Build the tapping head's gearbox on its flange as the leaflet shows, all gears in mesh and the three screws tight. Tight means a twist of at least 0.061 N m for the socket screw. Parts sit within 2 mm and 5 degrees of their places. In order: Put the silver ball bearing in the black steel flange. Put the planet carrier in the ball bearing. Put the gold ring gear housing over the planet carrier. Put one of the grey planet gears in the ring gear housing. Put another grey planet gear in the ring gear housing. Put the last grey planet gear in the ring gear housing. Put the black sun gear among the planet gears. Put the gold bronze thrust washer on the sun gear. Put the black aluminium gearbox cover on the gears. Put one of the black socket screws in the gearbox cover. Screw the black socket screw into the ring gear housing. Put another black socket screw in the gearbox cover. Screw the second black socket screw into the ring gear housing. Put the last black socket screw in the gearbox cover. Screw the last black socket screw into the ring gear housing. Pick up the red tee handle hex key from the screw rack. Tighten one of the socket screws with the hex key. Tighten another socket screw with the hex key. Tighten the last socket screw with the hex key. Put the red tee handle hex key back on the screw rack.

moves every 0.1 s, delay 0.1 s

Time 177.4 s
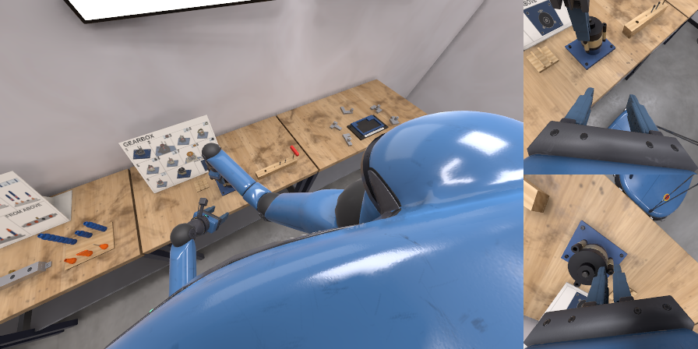C560 R445694358500600500481500402014e502639301 L448687315529576558590500456060e441649202

R500500500500441500500
R500500500501442500500
R500499500501442500500
R501499499500441500500
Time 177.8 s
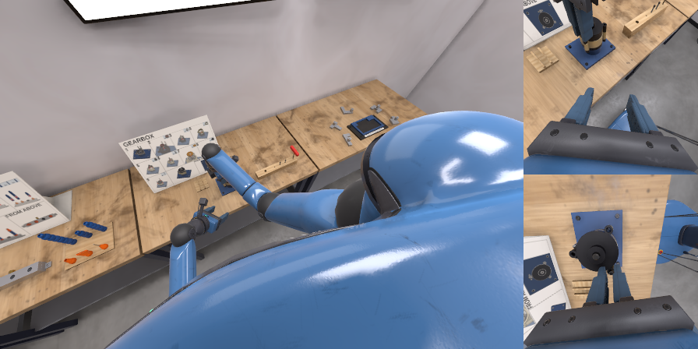C560 R445694358500600500565500424014e502639301 L448687315529576558590500456060e441649202

R500500499500441500500
R500500500500441500500
R500500500500441500500
R500500500500441500500
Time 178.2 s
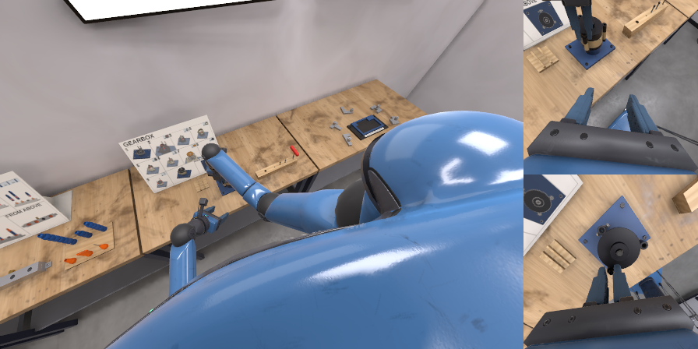C560 R445694358500600500600500503014e502639301 L448687315529576558590500456060e441649202

R500500500500455500486
R500499500500479500500
hold
hold
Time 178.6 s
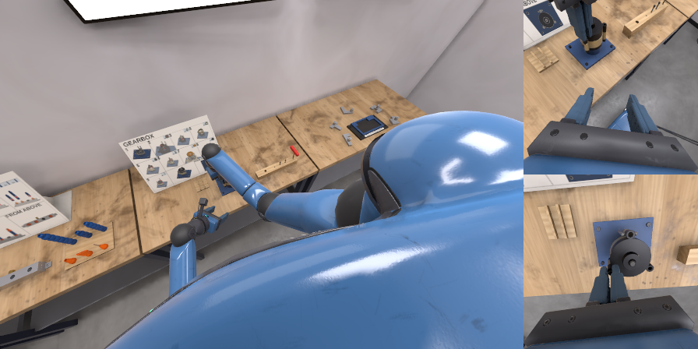C560 R445694358500600500585500553008e502639301 L448687315529576558590500456060e441649201

hold
hold
R500500499500513500500
R500500499500537500500
R500500499500553500500
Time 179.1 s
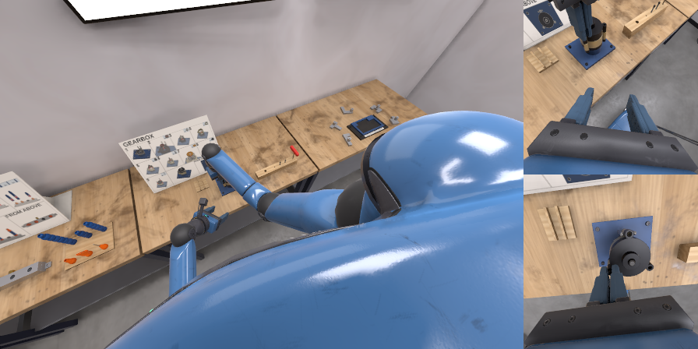C560 R445694358500600500586500551007e502639301 L448687315529576558590500456060e440649201

R500500499500558500500
R500500499500559500500
R499500499500559500500
R499500499500559500500
